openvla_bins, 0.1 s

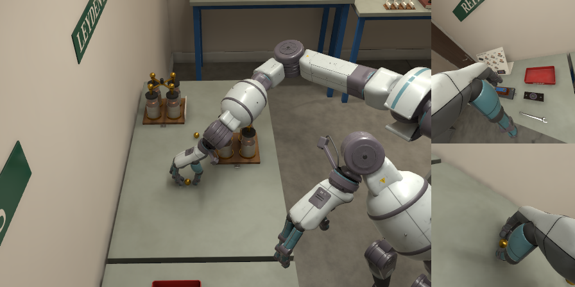R -108 144 1715, 1 76 65, -99 -6 9, 33, tips 21 31 153, 30 85 154, 6 85 154. L 203 224 1030, 2 76 65, 79 -41 46, 119, tips 22 14 152, 30 -130 154, 6 -130 154. Base. Camera 1243, -1 -76 -65

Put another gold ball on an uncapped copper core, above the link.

128 128 128 128 128 128 48 128 131 128 128 125 128 128 125 128 128 128 128 128 128 128 255 128 128 128 128 128 128 128 128 128 128 128 128
